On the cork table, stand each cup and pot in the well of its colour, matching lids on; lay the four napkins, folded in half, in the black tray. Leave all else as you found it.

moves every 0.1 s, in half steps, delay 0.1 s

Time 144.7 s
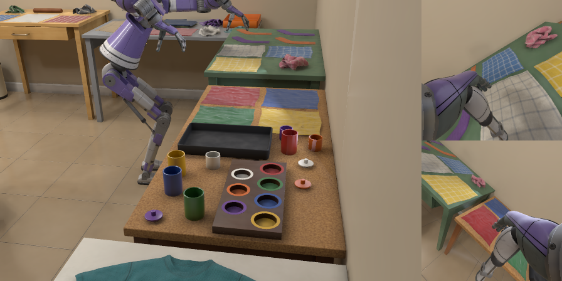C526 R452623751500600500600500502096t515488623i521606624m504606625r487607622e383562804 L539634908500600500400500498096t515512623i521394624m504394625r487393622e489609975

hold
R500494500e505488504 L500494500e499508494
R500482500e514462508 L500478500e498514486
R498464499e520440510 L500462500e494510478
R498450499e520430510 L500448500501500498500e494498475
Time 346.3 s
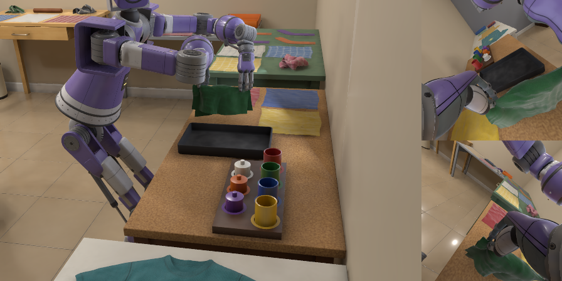C526 R486645682500600500519500598000t516546622i521557625m504554624r488552622e483595583 L531644674500600500501500600000t516450621i525444626m503447625r488451622e490596756

hold
hold
Li499520491
hold
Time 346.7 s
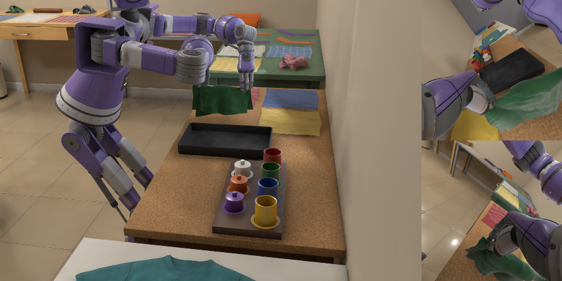C526 R486645682500600500519500598000t516546622i521557625m504554624r488552622e483595583 L531644674500600500501500600000t514449620i520443626m503447625r488451622e490596756

hold
Li492516493
hold
hold
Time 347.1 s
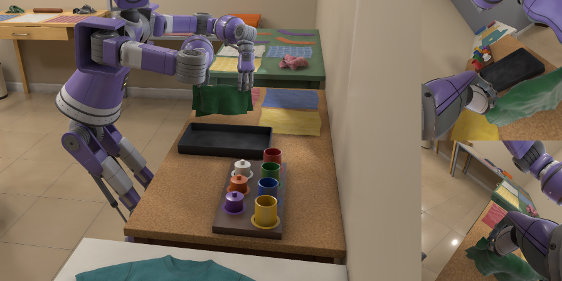C526 R486645682500600500519500598000t516546622i521557625m504554624r488552622e483595583 L531644674500600500501500600000t515449620i527447625m503446625r488451622e490596756

Li498518492m502509496
hold
hold
hold
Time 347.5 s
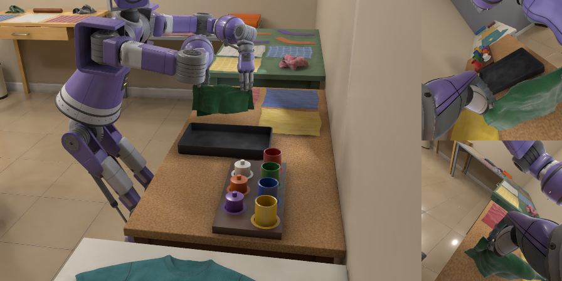C526 R486645682500600500519500598000t516546622i521557625m504554624r488552622e483595583 L531644674500600500501500600000t512449620i519445625m503445625r488451622e490596757

Rr500499500
hold
hold
hold
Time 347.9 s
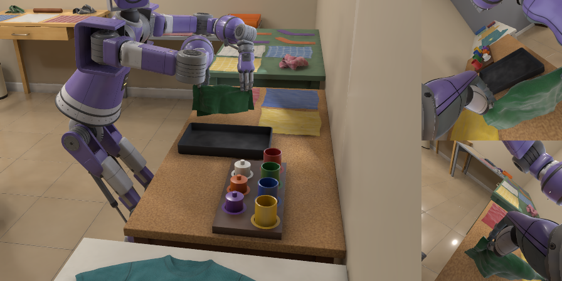C526 R486645682500600500519500598000t516546622i521557625m504554624r487551622e483595583 L531644674500600500501500600000t512449620i519445625m503445625r488451622e490596757

hold
hold
hold
hold
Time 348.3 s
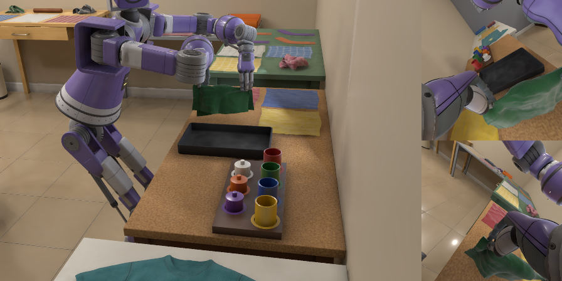C526 R486645682500600500519500598000t516546622i521557625m504554624r487551622e483595583 L531644674500600500501500600000t512449620i519445625m503445625r488451622e490596756

hold
R499498494 L502498494
R501494488 L502494487
R501490478 L504490478
R501488471 L504486471
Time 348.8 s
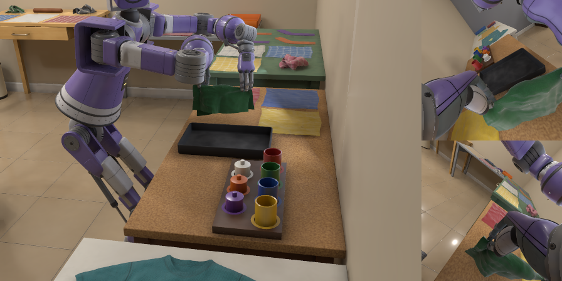C526 R486644680500600500519500598000t516546622i521557625m504554624r487551622e483595582 L531644672500600500501500600000t512449620i519445625m503445625r488451622e491596756

R500484463 L503482462
R501480456 L503480455
R502476447 L505478446
R501478441 L504478441
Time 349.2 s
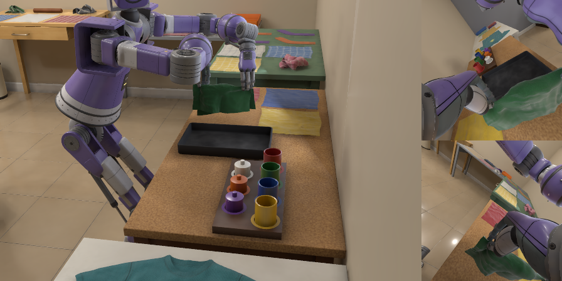C526 R487640671500600500519500598000t516546622i521557625m504554624r487551622e478592572 L531640663500600500501500600000t512449620i519445625m503445625r488451622e496595749

R502482434 L503482432
R500490430 L501490431
R500496430 L500496430e525492446
R499500432 L501498431e521490448
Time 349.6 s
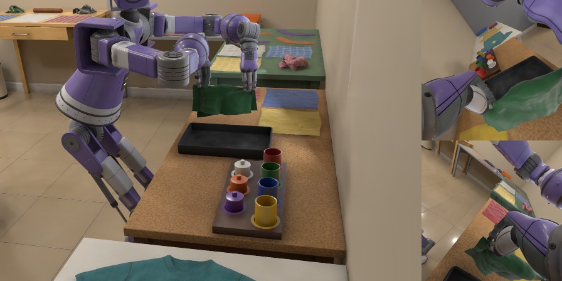C526 R487637657500600500519500598000t516546622i521557625m504554624r487551622e469591560 L532637649500600500501500600000t512449620i519445625m503445625r488451622e501594738

R497500430 L500498430
R498500429 L498500429
R498502429e441494456 L500500430
R499500432e441490459 L501500431
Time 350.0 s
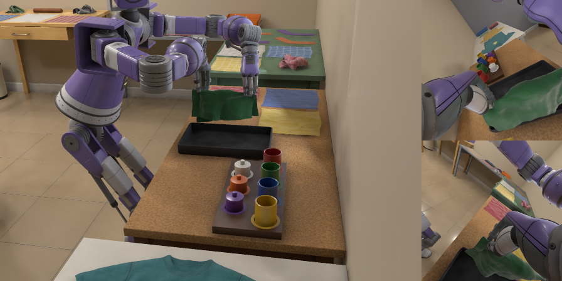C526 R487637644500600500519499598000t516546622i521557625m504554624r487551622e460591552 L531637636500600501501499600000t512449620i519445625m503445625r488451622e504593728

R499500432 L501500431
R499500432 L500500433
R498500429 L501498431
R497500430 L501500431
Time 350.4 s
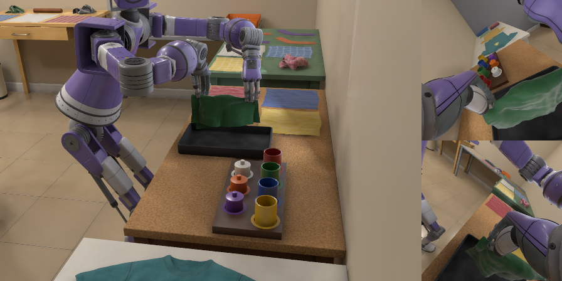C526 R487637630500600501519499598000t516546622i521557625m504554624r487551622e447590544 L531637622500600501501499600000t512449620i519445625m503445625r488451622e507593715

R499500432 L500500430e500492433
R499502432 L499500432e497492433
R498506436 L500504440e493496442
R497510443 L501510446
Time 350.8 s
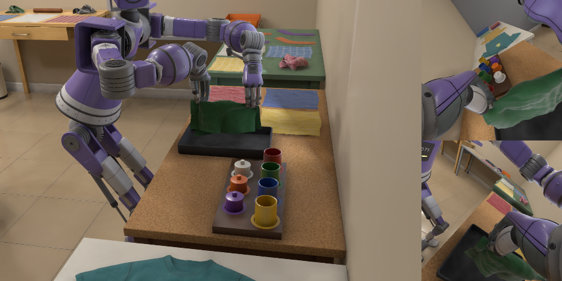C526 R486637616500600501519499598000t516546622i521557625m504554624r487551622e435589539 L531637607500600501501499600000t512449620i519445625m503445625r488451622e507592701

R498520456 L501520456
R497530468 L498530466
R497534478 L498532476
R498530483 L499528484
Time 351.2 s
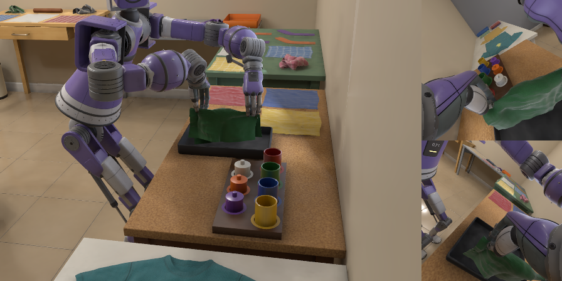C526 R486641607500600501519499598000t516546622i521557625m504554624r487551622e427590537 L531642599500600501501499600000t512449620i519445625m503445625r488451622e505594691

R498522489 L500522490
R498516493 L501518496
R498510496
L500502500
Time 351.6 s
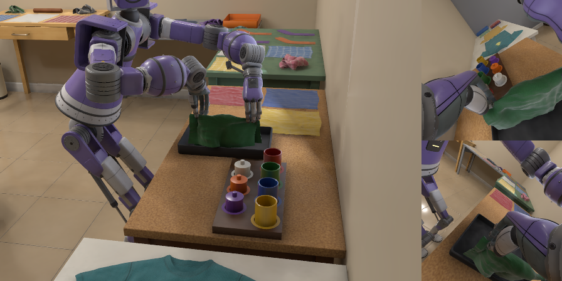C526 R486645605500600501519499598000t516546622i521557625m504554624r487551622e425591537 L530646597500600500501500600000t512449620i519445625m503445625r488451622e504597688

hold
hold
hold
hold
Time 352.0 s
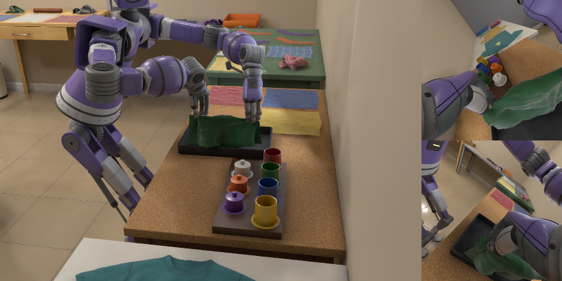C526 R485646605500600500519500598000t516546622i521557625m504554624r487551622e425591537 L530646596500600500501500600000t512449620i519445625m503445625r488451622e504597688

hold
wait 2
R500506503 L502506504
R501514506 L502512507
R502520511 L503518510
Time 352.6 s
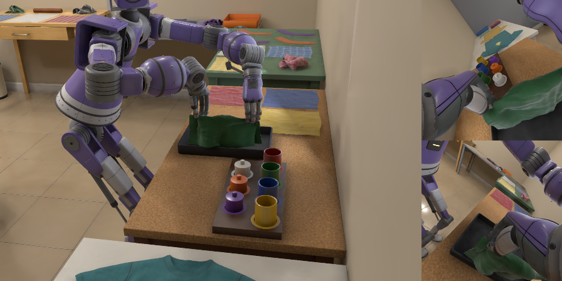C526 R485646605500600500519500598000t516546622i521557625m504554624r487551622e425591537 L530646597500600500501500600000t512449620i519445625m503445625r488451622e504597688

R500524513 L504522511
R502526514 L504526515
R502524517 L504524518
R503522520 L504522521
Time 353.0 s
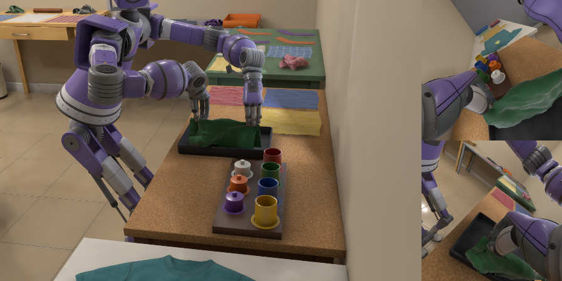C526 R486651607500600500519500598000t516546622i521557625m504554624r487551622e428593538 L531651599500600500501500600000t512449620i519445625m503445625r488451622e504600691

R503522522 L506520522
R504522525 L506520525
R504520525e525504506 L505518526e504504525
R504520525 L505520526
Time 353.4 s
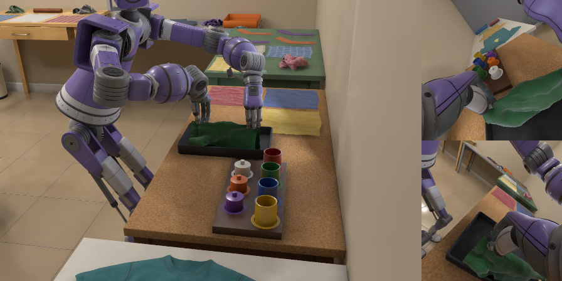C526 R487655611500600500519500598000t516546622i521557625m504554624r487551622e431595538 L531655602500600500501500600000t512449620i519445625m503445625r488451622e504602693

R504520525 L507518528
R504522528 L505520526
R504522528 L507522528
R504524528 L507524528
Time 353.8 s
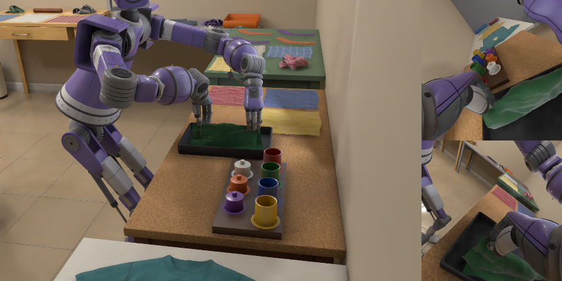C526 R488659616500600500519500598000t516546622i521557625m504554624r487551622e435596540 L532658608500600500501500600000t512449620i519445625m503445625r488451622e504604698

R505524526 L507524528
R504524528 L505522526
R504526528 L506524529
R504524528 L506522529
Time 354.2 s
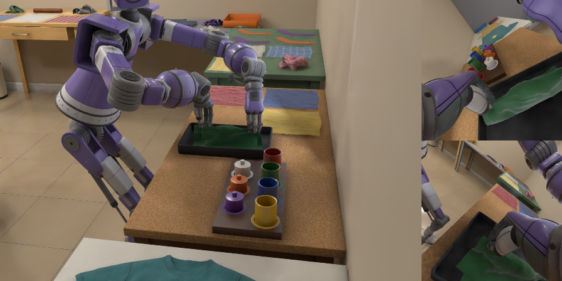C526 R489663621500600500519500598000t516546622i521557625m504554624r487551622e440599542 L533663613500600500501500600000t512449620i519445625m503445625r488451622e504607702

R504524528 L504524528
R504524528 L505522526
R504524528 L505522526
R504524528 L507522528
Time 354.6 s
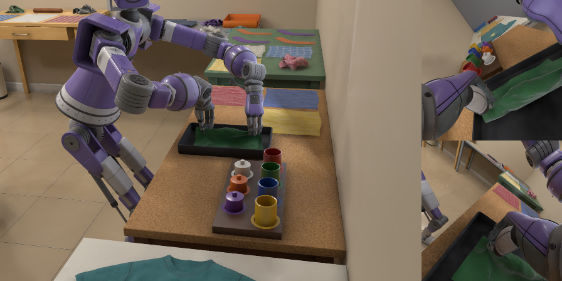C526 R490668626500600500519500598000t516546622i521557625m504554624r487551622e445603545 L534668618500600500501500600000t512449620i519445625m503445625r488451622e504609707

R504526528 L506524529
R503524527 L505522526
R502522524 L505520524e498504519
R503516520e518506513 L504514518
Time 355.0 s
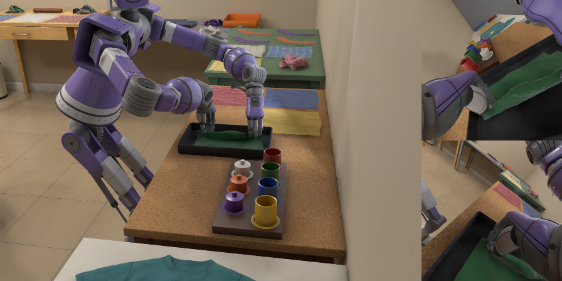C526 R491673631500600500519500598000t516546622i521557625m504554624r487551622e449606548 L535673623500600500501500600000t512449620i519445625m503445625r488451622e503612710

R502512514 L502510514
R501506508 L503506510
hold
hold
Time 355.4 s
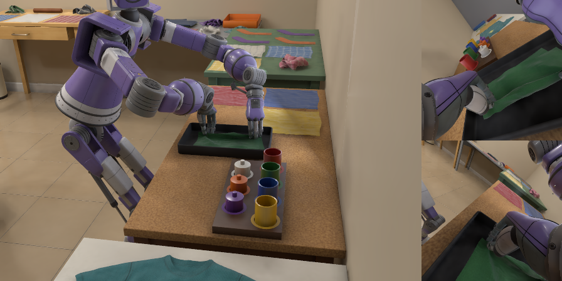C526 R491675634500600500519500598000t516546622i521557625m504554624r487551622e451607550 L536675626500600500501500600000t512449620i519445625m503445625r488451622e502612712

L500498500
Rt503522489 Li501518492
Rt501512494i499489495m500499499r500505500 Lt505492496i501511495m502504497r499495500
Rt500493501i500502499m500508501r500513501 Lt503512503i501494500m501494499r499486501
Rt499480502i500511500m500513501r500517500 Lt501525504i498486500m500489499r500483500
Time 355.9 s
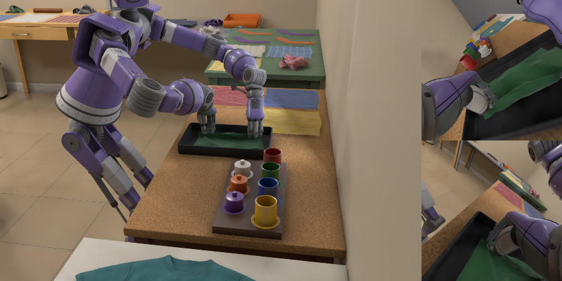C526 R491675634500600500519500598000t516546622i521557625m504555624r487553622e451607550 L536675626500600500501500600000t514449620i523445625m504444626r487448622e502612712

R500500503t499477503i500512500m500514501 Lt502526505i499485500m500487500r501488500
Ri500511501m500509501r500508499 Lt501522503r501491499
Rt500493501i500504501 Lt500509501i500496500
Ri500501500 Lt500503500m500499500
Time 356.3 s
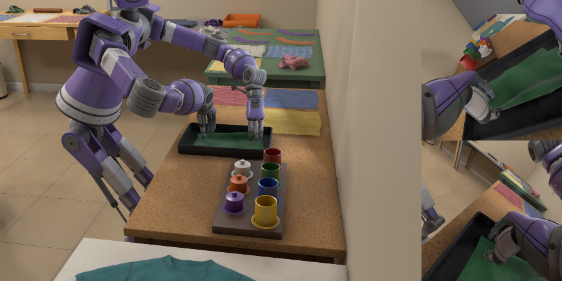C526 R491675635500600500519500598030t515524624i521569625m504569625r487569622e451607550 L536675626500600500501500600030t515475625i521430625m504431625r488432622e502612712

Li500501500
Rt500501500
hold
R500492500 L500492500
R499482502 L500482503
R500474503 L500474503
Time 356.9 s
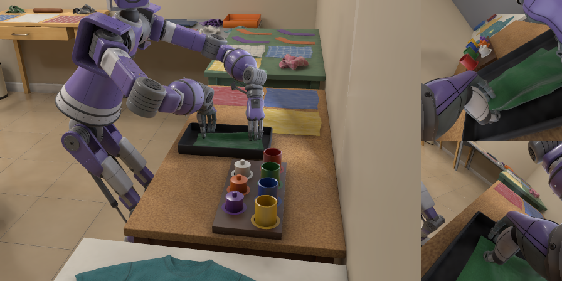C526 R491675635500600500519500598030t515524625i521570625m504569625r487570621e451607550 L536675626500600500501500600031t515476624i521431625m504430625r488430621e502612713

R500470503t500497500i500502500m500503500r500503500 L500470503t500502500i500497500m500497500r500497500
R500468503t500492500i500507500m500507500r500507500 L500468503t500507500i500492500m500493500r500492500
R500468503m500507500 L502466504r500493500
R502464504t500495500 L501464506
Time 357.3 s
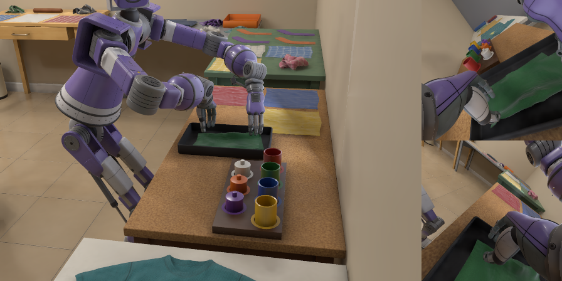C526 R491669635500600500519500598036t515522625i521572625m504572625r487573622e452605549 L536669627500600500501500600036t515478624i521428625m504427625r488427621e503609714

R502460507 L502460507
R502456511 L501456508
R502452514 L502452511
R502452514 L502452514e505472516
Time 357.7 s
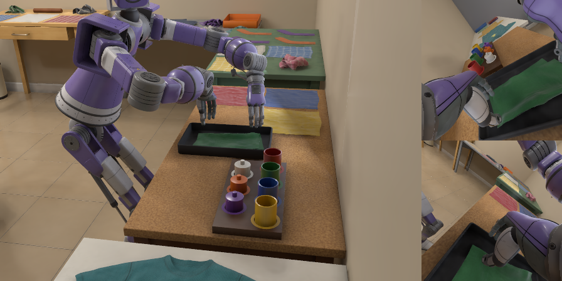C526 R492661636500600500519500598045t515517625i521576625m504577625r487577622e453602549 L536661628500600500501500600045t515483624i521423625m504423625r488423621e504606717

R503454512 L502454514e505472516
R501464508e512478504 L502464511e503478512
R500476507 L502476507
L502488501
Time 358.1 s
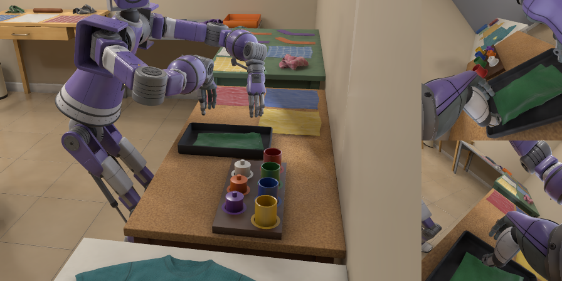C526 R492652639500600500519500598045t515517625i521577625m504577625r487577622e455598550 L537652631500600500501500600045t515483624i521423625m504423625r488423621e505600720

R499498502500498500500
R500500500
hold
R501502498t500498500i500502500m500502500r500502500
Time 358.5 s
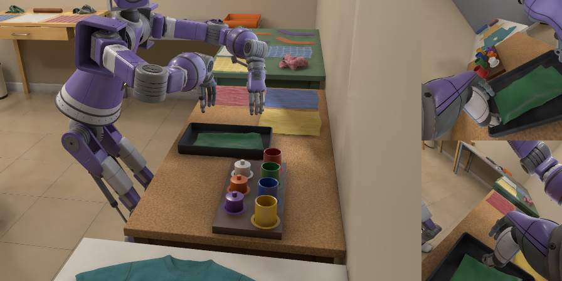C526 R492650639500600500518500598045t515517625i521577625m504577625r487577622e456597550 L537650631500600500501500600045t515483624i521423625m504423625r488423621e505600720

R498508496t500492500i500508500m500507500r500508500 L500500500
R493516490503500500500t500487500i500513500m500513500r500513500
R488524483t500487500i500513500m500512500r500513500
R487532478506500499500m500508500
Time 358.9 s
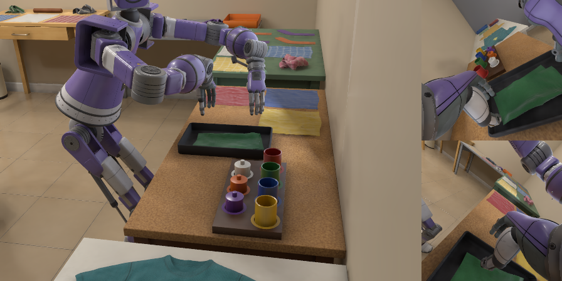C526 R491652638500600501518499598064t515508625i521586625m504586626r487587622e454597549 L537650631500600500501500600045t515483624i521423625m504423625r488423621e505600720

R486538475506500499500
R485538474506502499500
R485538474506500499500
R484538475506500499500
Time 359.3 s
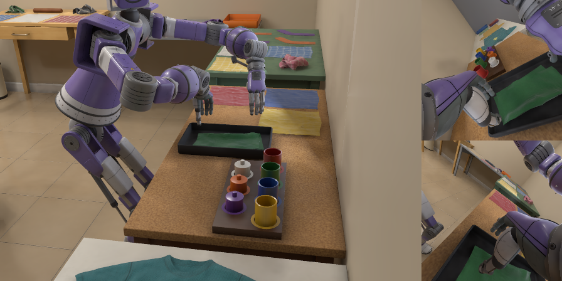C526 R488660633501600505519495598075t515502625i521592625m504591625r487592622e447601546 L537650631500600500501500600045t515483624i521423625m504423625r488423621e505600720

R484540475506500499500
R484538475506500499500
R487534480504500498500
R492532487503500500500
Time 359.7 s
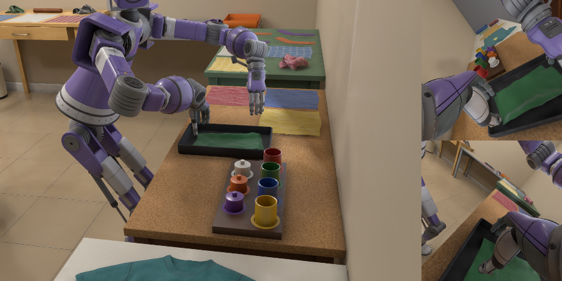C526 R485668628502600509518491598075t515502625i521592625m504591625r487592622e440603543 L537650631500600500501500600045t515483624i521423625m504423625r488423621e505600720

R498528493
R500526497
R498522499
R500520500
